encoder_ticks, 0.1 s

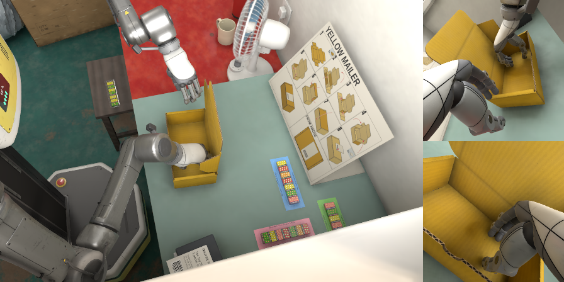R joints 13 23 -58 103 -9 -71 65, 494 -76 799, -2 1 -100, 100 6 -2, 38, tips 14 23 134, 25 77 135, 7 78 135, -11 79 131. L joints 40 57 -78 118 39 -32 15, 508 128 897, 7 -5 -100, -39 92 -7, 41, tips 14 -23 134, 25 -80 135, 7 -80 135, -11 -81 131. Torso joints 864. Base. Camera 411 -518 1823, 14 44 -89, 97 -23 4
2192,2312,1386,3223,1944,1238,2784,38,14,23,134,25,77,135,7,78,135,-11,79,131,2509,2696,1163,3393,2492,1681,2217,41,14,-23,134,25,-80,135,7,-80,135,-11,-81,131,864,0,0,2048

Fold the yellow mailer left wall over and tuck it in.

2197,2309,1384,3209,1963,1236,2777,44,14,23,134,25,81,136,7,84,137,-11,79,131,2434,2701,1239,3408,2407,1639,2320,40,14,-22,134,25,-79,135,7,-80,135,-11,-80,131,864,0,0,2048
